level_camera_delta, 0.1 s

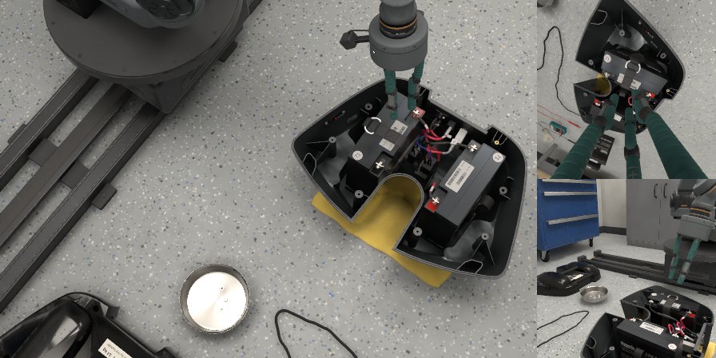R 171 1249 625, 9 96 -27, -48 28 83, 31. Camera 1529, -6 93 36, 100 6 0

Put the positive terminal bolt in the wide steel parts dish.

R514512507507516494500
